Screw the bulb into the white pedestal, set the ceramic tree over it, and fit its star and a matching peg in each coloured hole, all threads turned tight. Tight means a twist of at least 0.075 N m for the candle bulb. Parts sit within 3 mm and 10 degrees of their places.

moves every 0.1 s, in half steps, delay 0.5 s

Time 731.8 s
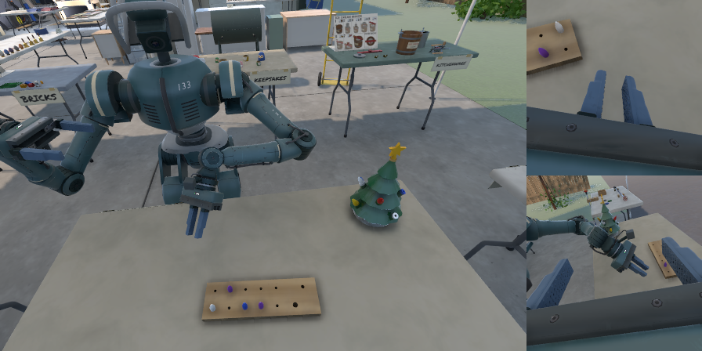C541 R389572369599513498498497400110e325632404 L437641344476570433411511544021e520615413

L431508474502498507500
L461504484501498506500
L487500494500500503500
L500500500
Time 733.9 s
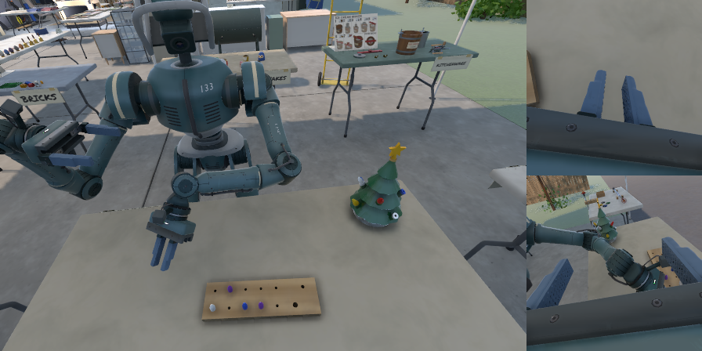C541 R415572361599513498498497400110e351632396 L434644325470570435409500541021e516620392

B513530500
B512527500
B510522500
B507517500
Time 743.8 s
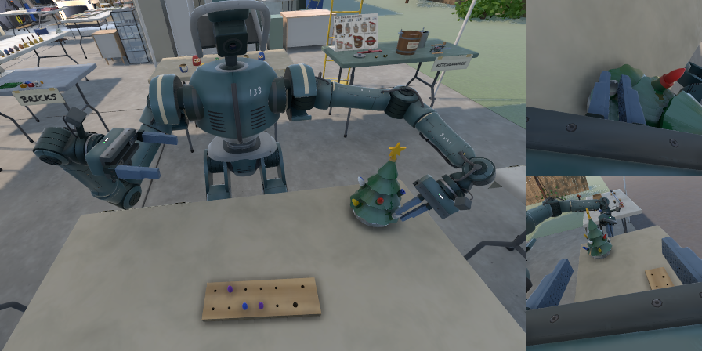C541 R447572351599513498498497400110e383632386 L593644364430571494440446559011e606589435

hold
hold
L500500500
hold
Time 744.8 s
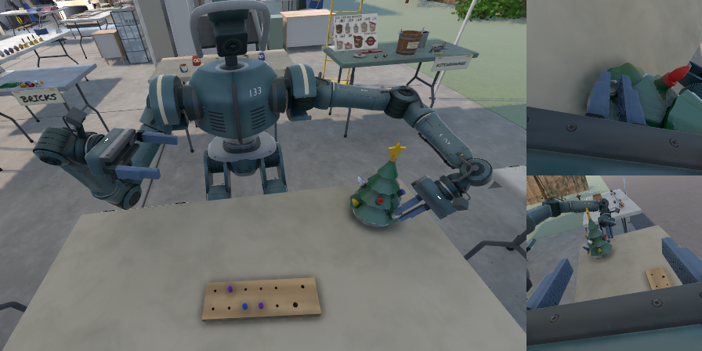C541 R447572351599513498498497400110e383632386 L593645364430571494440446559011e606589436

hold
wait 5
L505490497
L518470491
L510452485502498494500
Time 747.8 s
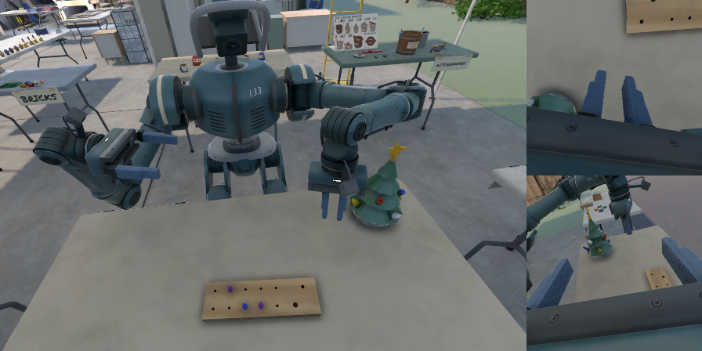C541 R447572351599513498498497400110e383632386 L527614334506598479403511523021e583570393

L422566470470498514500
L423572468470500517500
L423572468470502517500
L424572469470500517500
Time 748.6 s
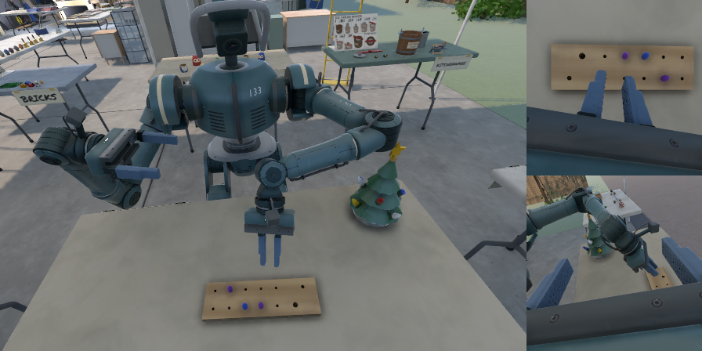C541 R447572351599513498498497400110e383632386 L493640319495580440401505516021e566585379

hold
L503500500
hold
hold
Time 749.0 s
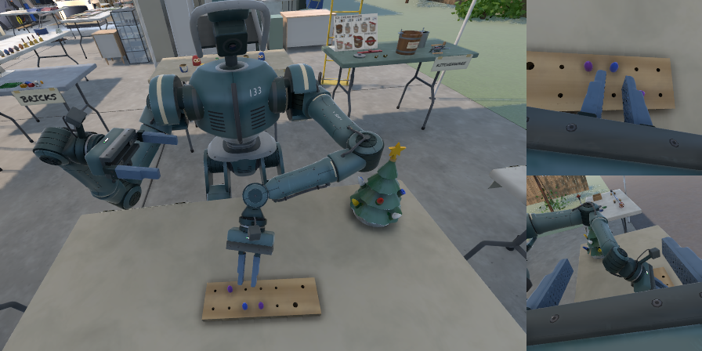C541 R447572351599513498498497400110e383632386 L483650316489571430401500516021e558596377

hold
L501500498
L501500498
hold
hold
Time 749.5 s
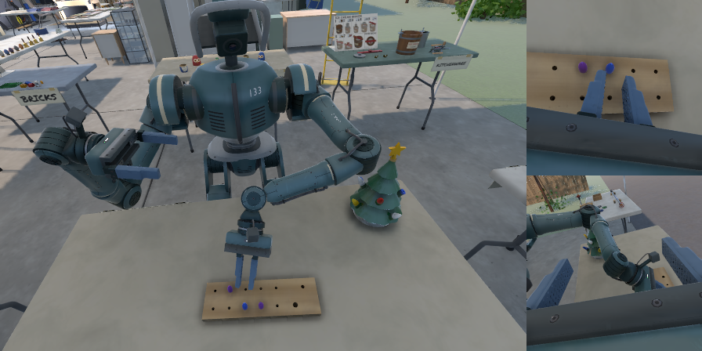C541 R447572351599513498498497400110e383632386 L483650315488569429401500516021e558597377

L501516486
L502532473
L500536469e487510497
L499528473
L497518475
L498514480
L497508487
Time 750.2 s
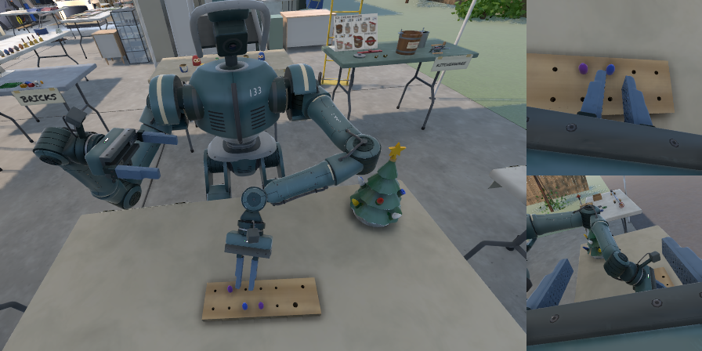C541 R447572351599513498498497400110e383632386 L483652313488570429401500516021e557598377

hold
hold
hold
hold
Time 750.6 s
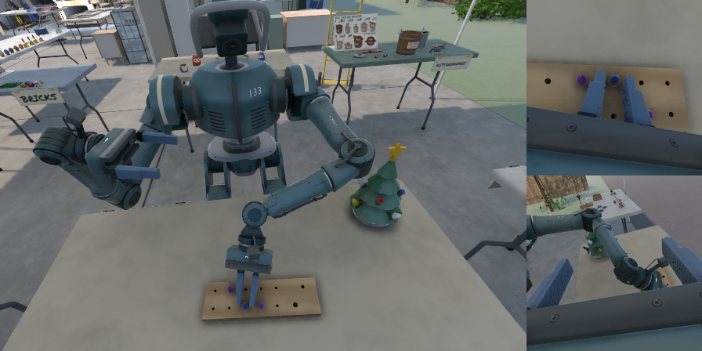C541 R447572351599513498498497400110e383632386 L483658307488569429401500516021e554600376

hold
hold
L499500502
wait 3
L500500500500500500478
hold
hold
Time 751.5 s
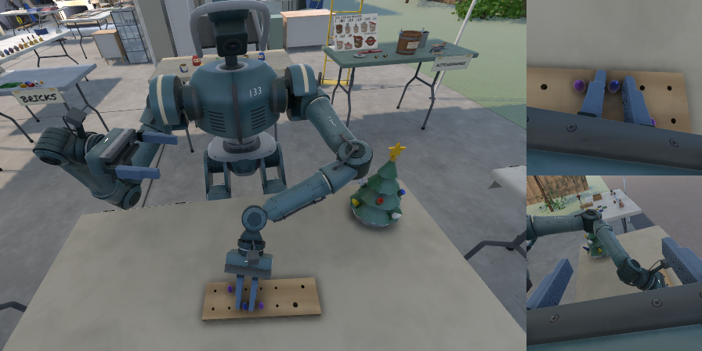C541 R447572351599513498498497400110e383632386 L483658307488569429401500516021e554600376

hold
hold
hold
L500492500
L500474500
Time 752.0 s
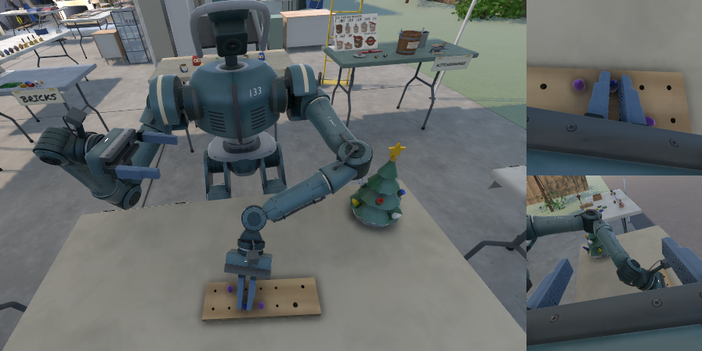C541 R447572351599513498498497400110e383632386 L483658307488569429401500516011e554600376

L505452497502500501500
L512430492502500504500
L525416482502500507500e529450503
L544414471502500507500
L555412465504500508500
L557414461504500508500
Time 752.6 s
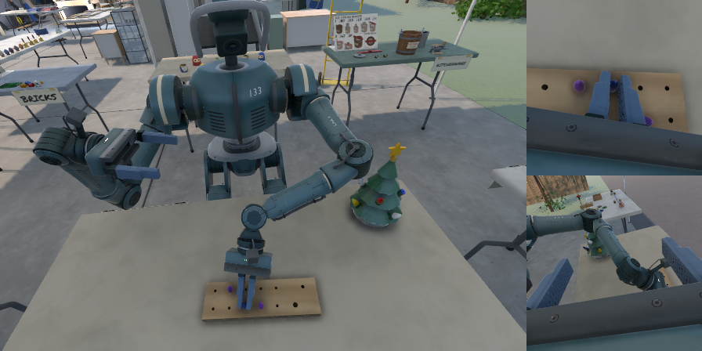C541 R447572351599513498498497400110e383632386 L483655307488569429401500516011e555598376

L557414461502500507500
L557414461502500507500
L559414463504500508500
L563414467504500508500e525460517
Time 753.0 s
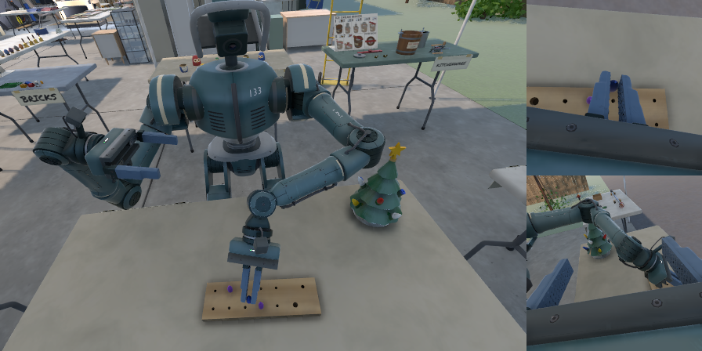C541 R447572351599513498498497400110e383632386 L489637302485570430401495516011e563588378

L570420474502500510500
L579424482502500510500
L588436494502498510500
L595446507504498508500
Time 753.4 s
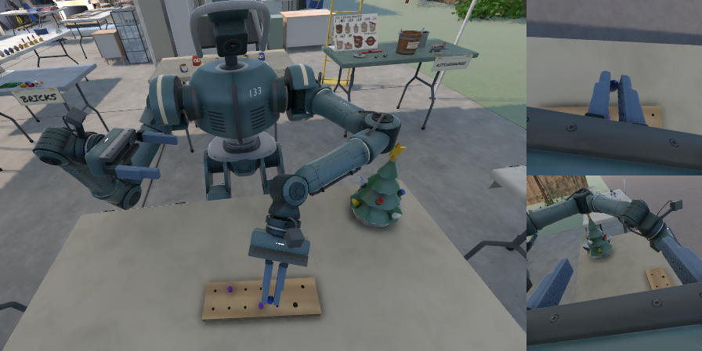C541 R447572351599513498498497400110e383632386 L502619295481571432402488515011e569580381

L599462524504500508500
L600474535504500508500
L601486544502500510500
L599494550504500508500
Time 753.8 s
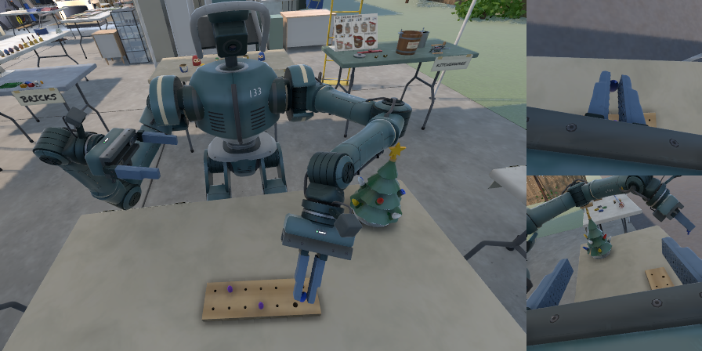C541 R447572351599513498498497400110e383632385 L517602290476570433403481515011e576575386

L598500554504500508500
L596500553504500508500
L598500554504500508500e543508571
L596500553504500508500
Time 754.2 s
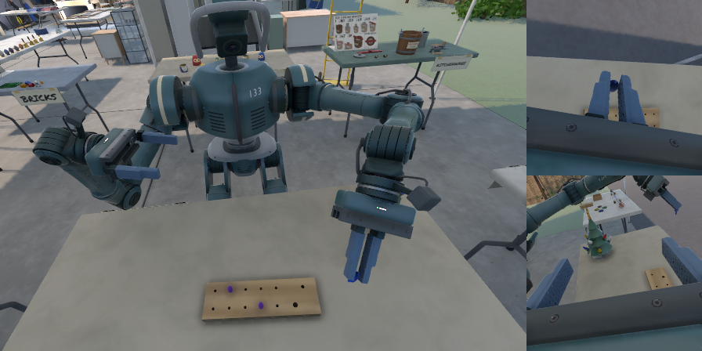C541 R447572351599513498498497400110e383632385 L538594296472570435404474514011e588576398

L598498554504500508500
L595502554504500508500
L594504559504500508500
L589508565504500508500
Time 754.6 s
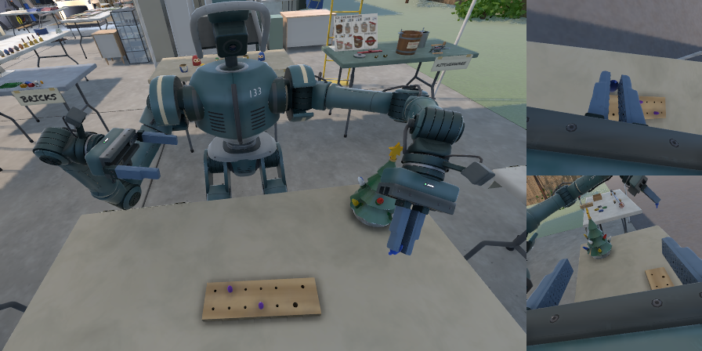C541 R447572351599513498498497400110e383632385 L558594308467569436406468513011e599579412

L581516571505500509500
L569524580505500509500
L554532588505500509500
L541538593504500508500
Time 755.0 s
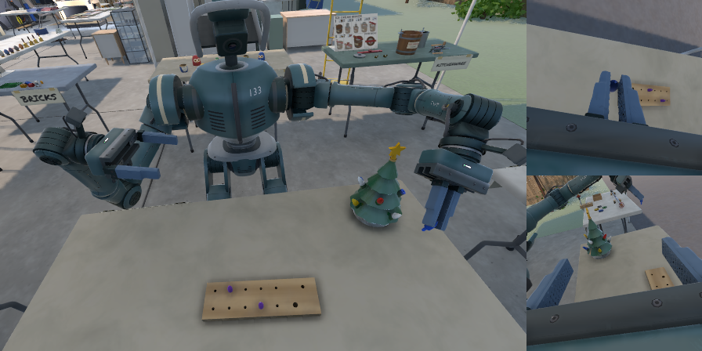C541 R447572351599513498498497400110e383632386 L579594320462568438409461512011e604581426

L528546595504500508500
L514550597504500508500
L504554596505500509500e488498594
L500556598505500509500e484500590
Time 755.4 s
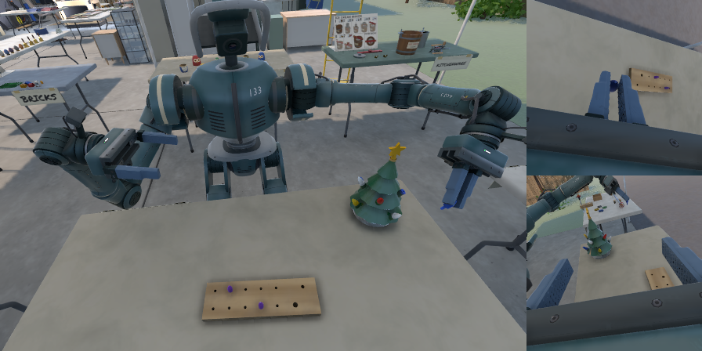C541 R447572351599513498498497400110e383632386 L596599339457567440412454511011e607582442

L499550587504502508500e481500577
L500538570502502507500
L499526546
L499512520
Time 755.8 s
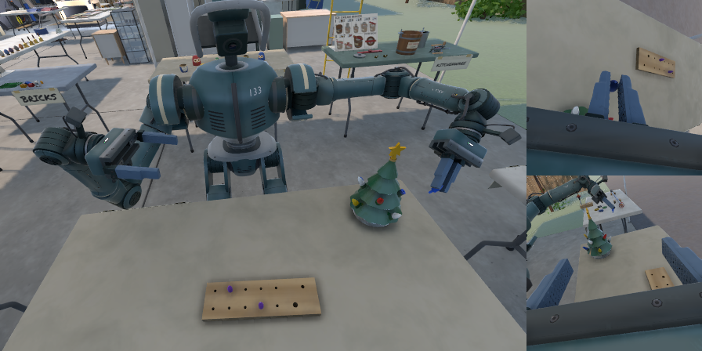C541 R447572351599513498498497400110e383632385 L599610359454566441415448509011e606582463

hold
hold
L519526505
L534548509
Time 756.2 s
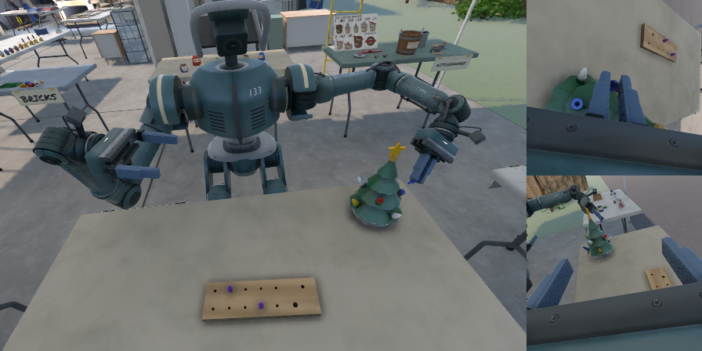C541 R447572351599513498498497400110e383632386 L599618373450564442418444509011e602581476

L531554510500498503500
L518544510
L508526506
hold
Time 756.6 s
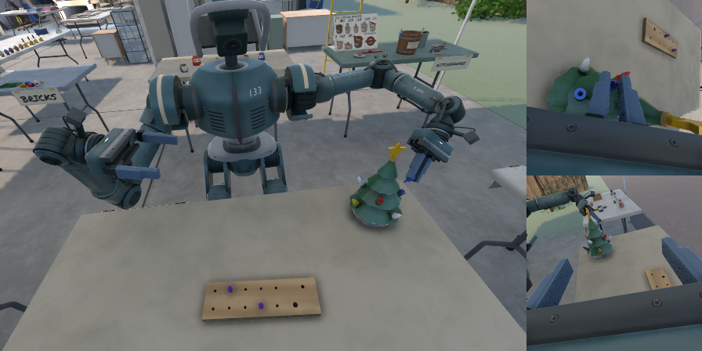C541 R447572351599513498498497400110e383632386 L599619375450564442418444509011e602581477

hold
hold
L497502500
L496504502
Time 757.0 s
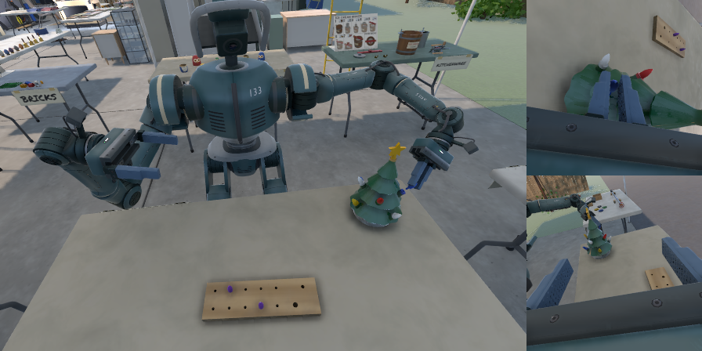C541 R447572351599513498498497400110e383632386 L605629377450564442418443508011e602581476

L495506503
L493506502
L494508501
L496508502
L495508503
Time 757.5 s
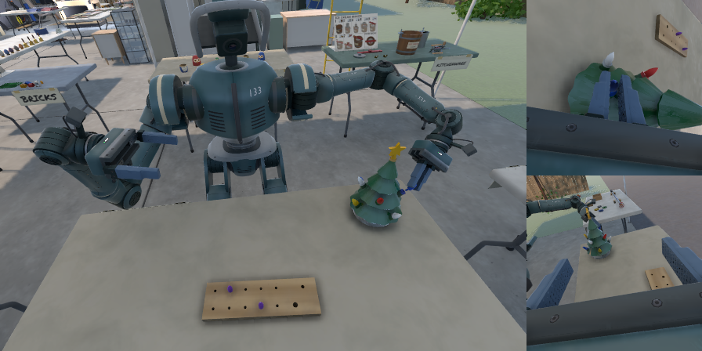C541 R447572351599513498498497400110e383632386 L604630377450564442418443508011e602581476

L495508503
L494508501
L494506501
L497504500
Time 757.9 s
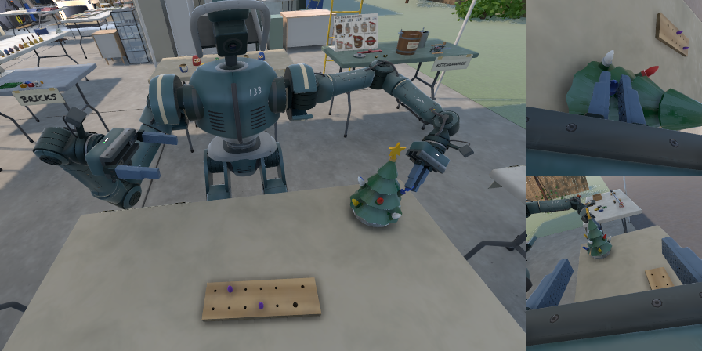C541 R447572351599513498498497400110e383632386 L603631378450564442418443508011e602581477

hold
hold
L499504502500502500510
hold
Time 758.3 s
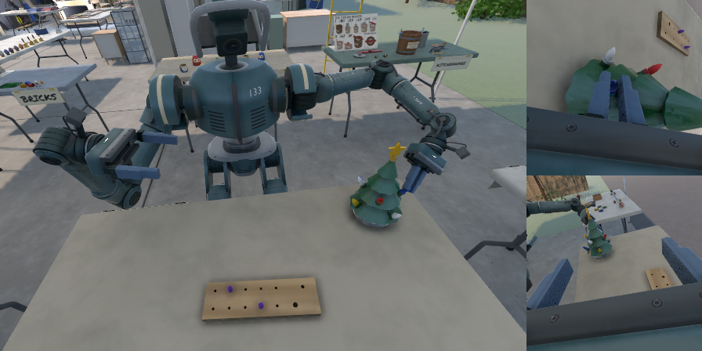C541 R447572351599513498498497400110e383632386 L602633378450564442418443508011e602581477

hold
L498498499
L506490502
L518472507
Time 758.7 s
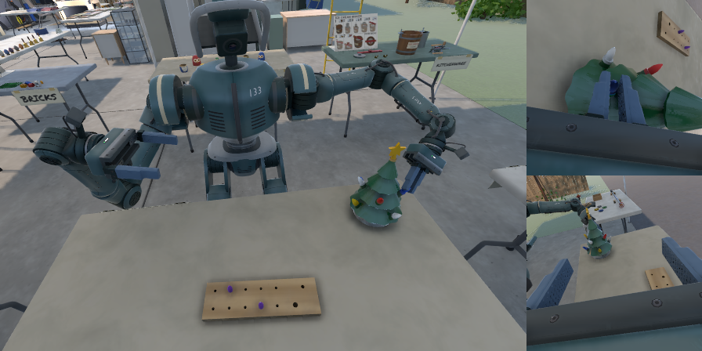C541 R447572351599513498498497400110e383632386 L602633378450564442418443508015e602581477

L531458512498502496500
L538454513492510491500e499508504
L540456512487516487500
L536460509485520483500
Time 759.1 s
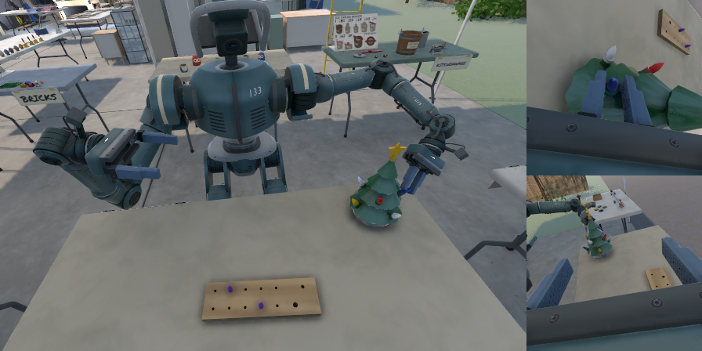C541 R447572351599513498498497400110e383632386 L603632378449564442418443509021e602581477

L535464508482522480500
L536464506482522480500
L532468505484520482500
L525474505487516484500
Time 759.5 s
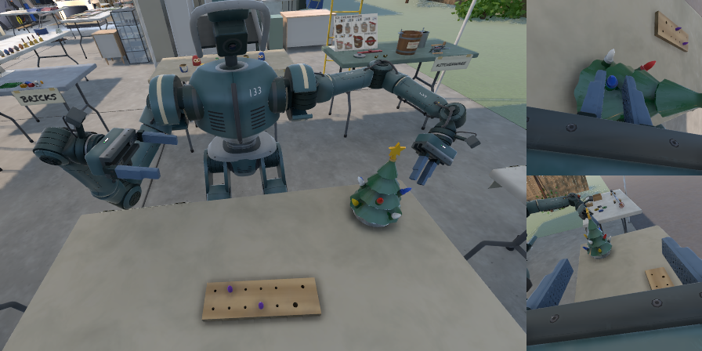C541 R447572351599513498498497400110e383632386 L610624381450564442416449517021e602582478

L515484504492510491500
L507494501
hold
L500500500500500500500
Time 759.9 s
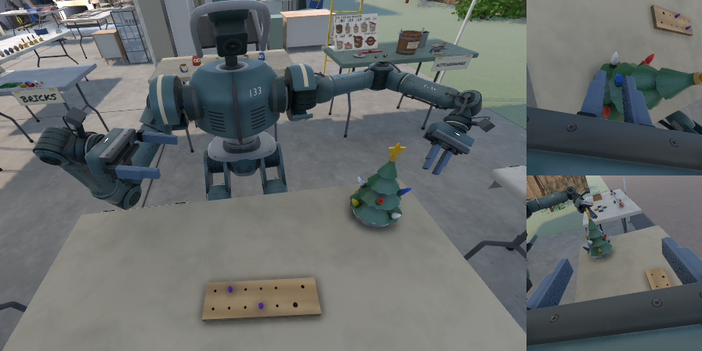C541 R447572351599513498498497400110e383632386 L617616383450564442414464535021e602583476

hold
L491508498505494504500
L477524494511486512500
L465536492518478520500
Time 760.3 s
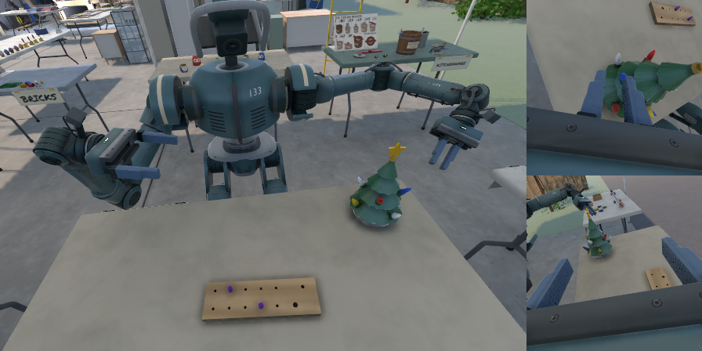C541 R447572351599513498498497400110e383632386 L619614383450564442414469540021e603583475

L461540491518476522500
L462540490518476522500
L462540490518476520500
L466536491513482516500
L472532490508490509500
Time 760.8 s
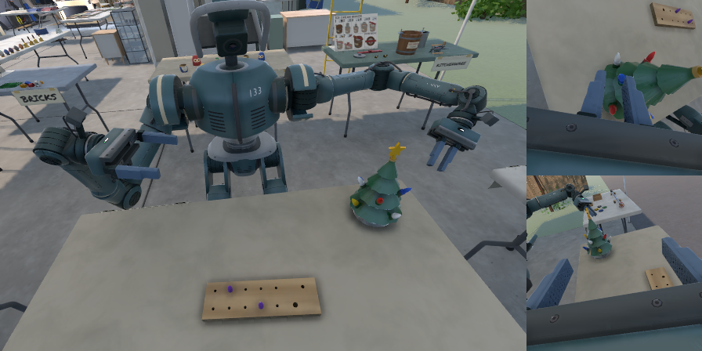C541 R447572351599513498498497400110e383632386 L616617382450564442413462533021e602582477

L478528492
L479528491e503508497
L485520493
hold
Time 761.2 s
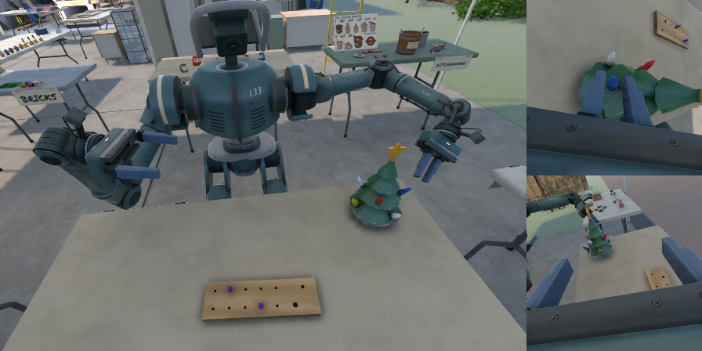C541 R447572351599513498498497400110e383632386 L608626380450564442417446512021e602581478

hold
hold
L500500500500500500478
hold
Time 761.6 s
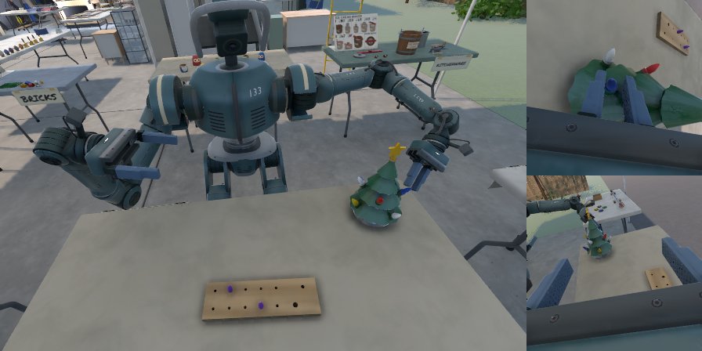C541 R447572351599513498498497400110e383632386 L603632378450564442418444509021e602582477

hold
hold
hold
hold
hold
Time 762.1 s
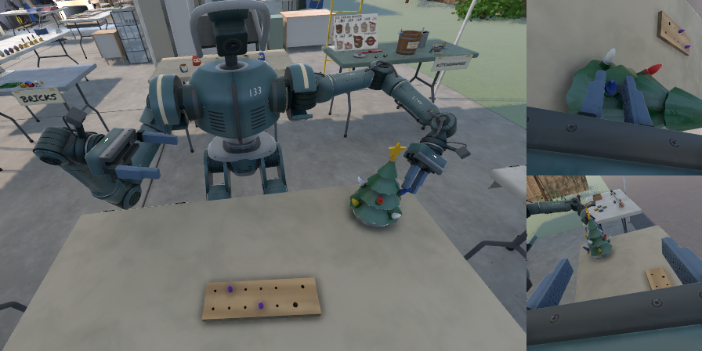C541 R447572351599513498498497400110e383632386 L602633378450564442418444509012e602582477

L499502502
L499504502
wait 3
L500500500500500500500
hold
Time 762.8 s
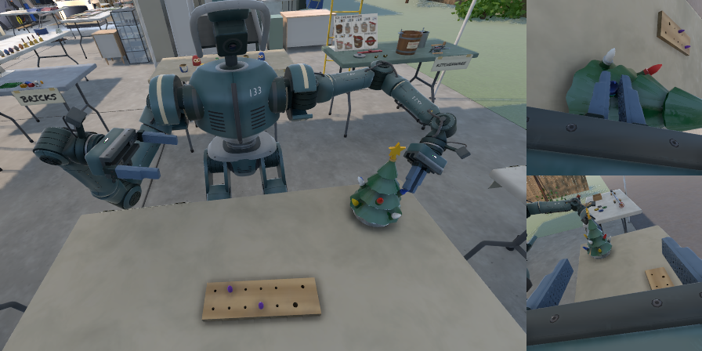C541 R447572351599513498498497400110e383632386 L602632378450564441418444509011e602582477

hold
hold
L500500500500500500510
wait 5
L509488505
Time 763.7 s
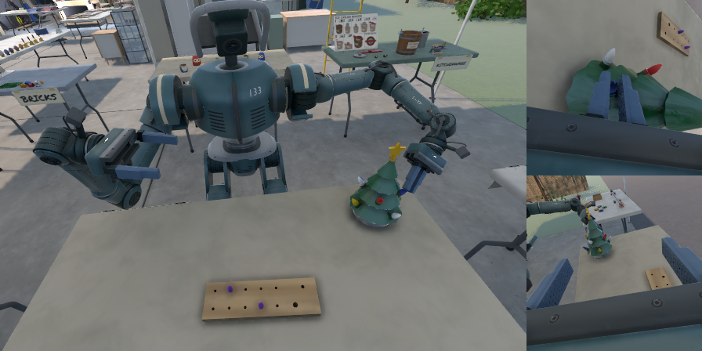C541 R447572351599513498498497400110e383632386 L602633378450564441418444509018e602582477

L520474511
L530462514
L538452513
L547444512
L550440512
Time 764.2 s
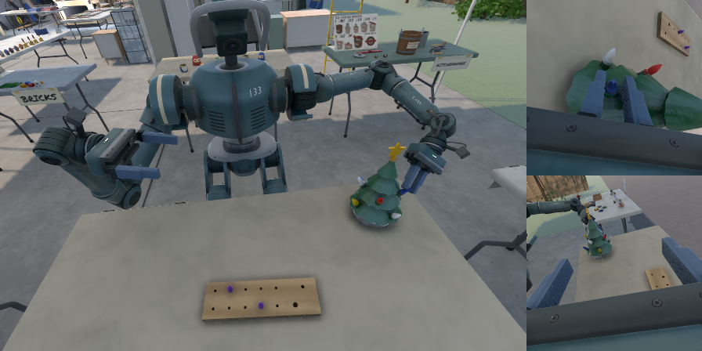C541 R447572351599513498498497400110e383632386 L604631379450564441418444509021e602582478

L544448513
L534460509
L517480504
L507494501
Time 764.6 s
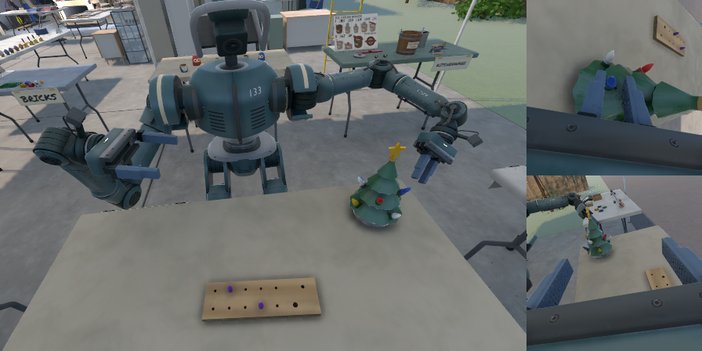C541 R447572351599513498498497400110e383632386 L612620382450564441418444509021e602581478

hold
hold
hold
hold
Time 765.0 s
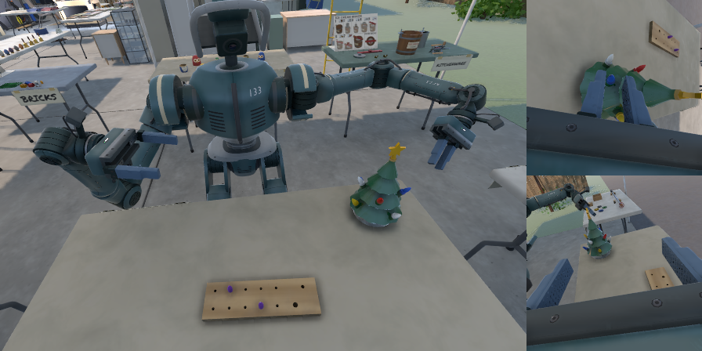C541 R447572351599513498498497400110e383632386 L618613383450564441418443509021e602581476

hold
hold
hold
hold
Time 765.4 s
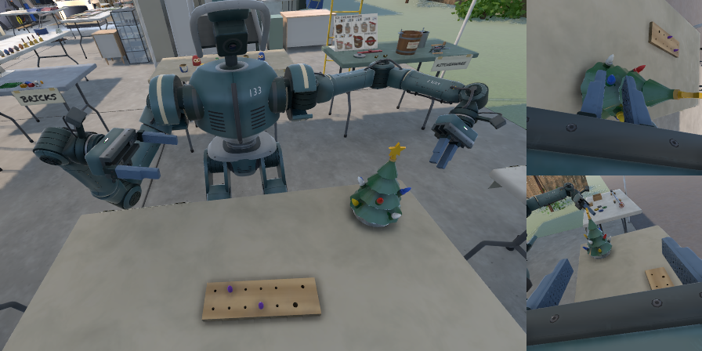C541 R447572351599513498498497400110e383632386 L618613383450564441418444509021e602581476

hold
hold
hold
hold
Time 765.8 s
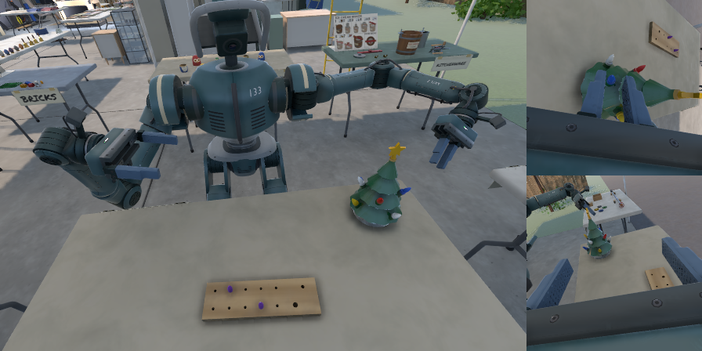C541 R447572351599513498498497400110e383632386 L618613383450564441418444509021e602581476

hold
hold
hold
hold
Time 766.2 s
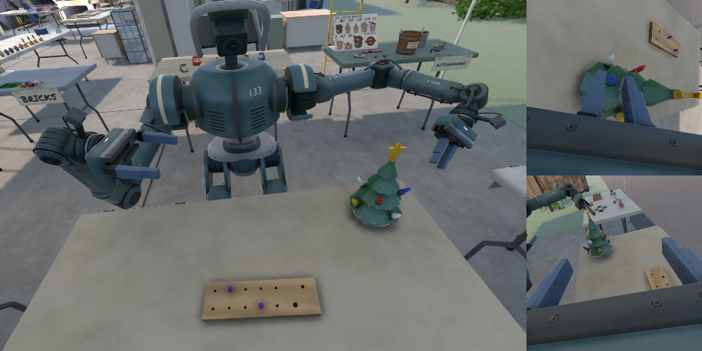C541 R447572351599513498498497400110e383632386 L618613383450564441418444509021e602581476

done
